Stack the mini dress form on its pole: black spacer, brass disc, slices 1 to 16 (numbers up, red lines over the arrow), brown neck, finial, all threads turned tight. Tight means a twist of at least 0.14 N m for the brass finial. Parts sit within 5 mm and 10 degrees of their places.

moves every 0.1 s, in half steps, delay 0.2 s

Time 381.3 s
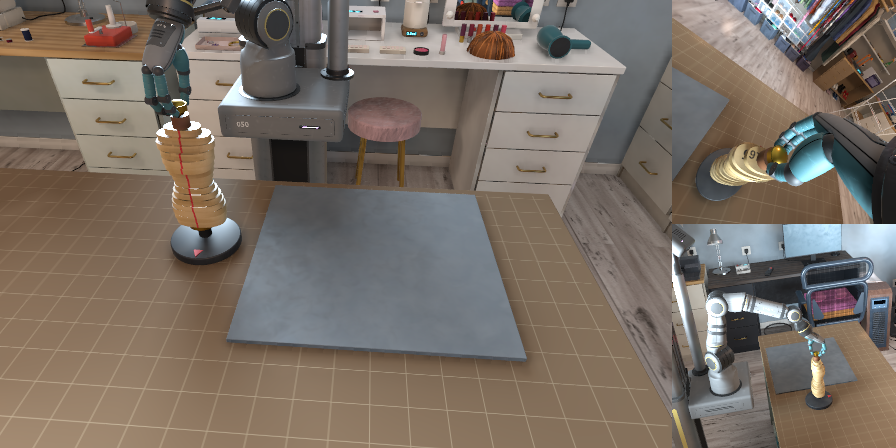C538 R438570410506599510452511413020t512523604i520556605m505556605e454499505

R498500500500612502500
R498500500500622502500e462522429
R498500502500630502500
R498500500500636502500t505511497i499493498m499494498
R500500500502638502500
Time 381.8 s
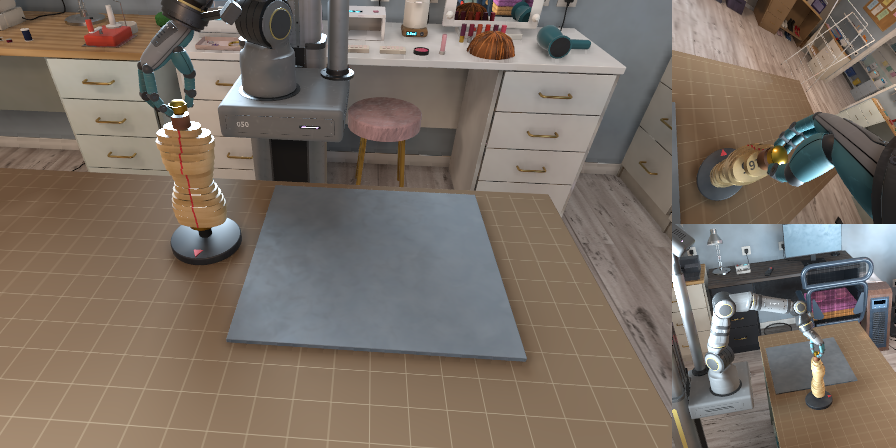C538 R438570410511599504407511464020t510524604i520556605m506556605e449502495

R500500500502632500500t509511497
R500500500502598500500
R500500498502560500500t513511497i498493498
hold
Ri498492498m501500500
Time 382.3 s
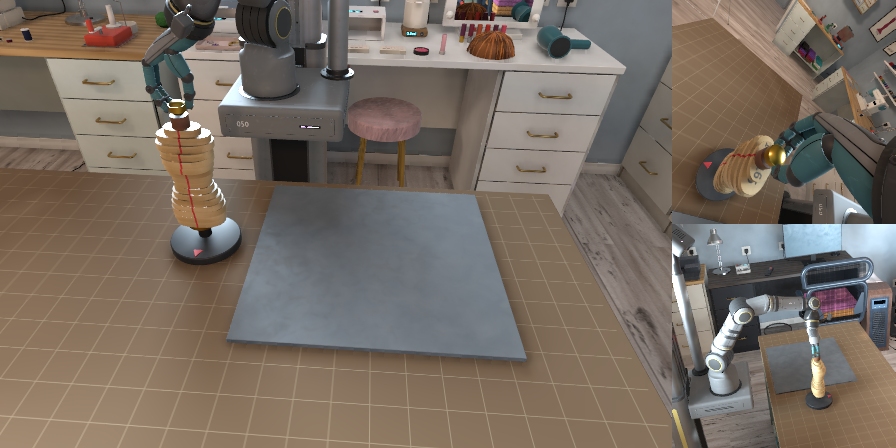C538 R438569411510599495410511541016t507525603i520555605m505552604e446509481

R497500497
hold
hold
R495502497500496500500t506507499i500495499
R495502497500486500500t502502500i500498500
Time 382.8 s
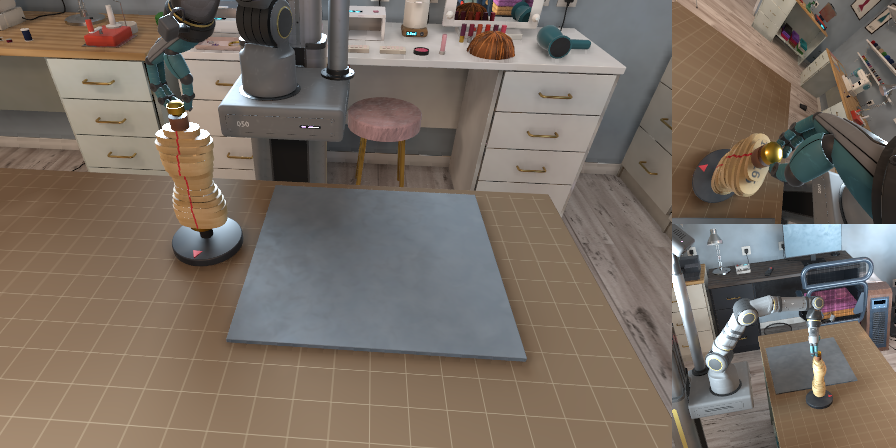C538 R438569411509599495413510548015t511525603i519555605m505551603e446510479

R495502495500462500500t499500500i500501500
R495500495500434498500t500499500i500502500m500502500
R495500495500402498500i500502500m500503500e504464566
R495498495500376498500t504500500i500503500m500503500
R498498498500362500500t505497500i500506500m500507501
